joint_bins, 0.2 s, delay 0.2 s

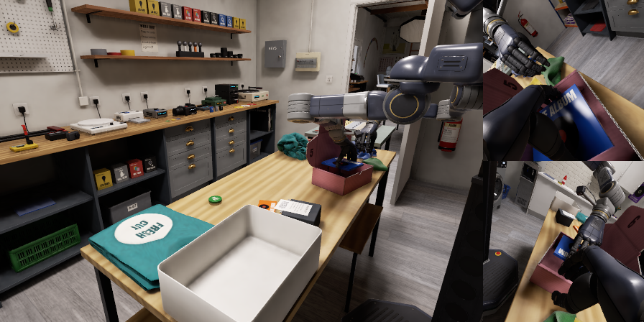R joints 55 71 -89 67 123 -90 -86, 443 -224 936, -21 20 -96, -14 96 23, 30, tips 15 24 125, 21 69 126, 4 69 126, -12 70 122, -28 72 109. L joints 21 82 -107 87 99 -38 -26, 439 -55 902, -1 1 -100, -10 100 1, 96, tips 16 22 117, 21 -113 120, 4 -112 123, -13 -112 119, -28 -104 102. Torso joints 614. Base. Camera -311 983 1336, 80 -50 -33, -53 -85 -1

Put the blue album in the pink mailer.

128 128 128 128 128 128 128 80 128 128 128 128 128 128 128 128 128 128 128 128 128 128 128 128 128 128 128 128 128 128 255 128 128 128 128 128 128 128 128 128 128 128 128 128 128 128 128 128 128 128
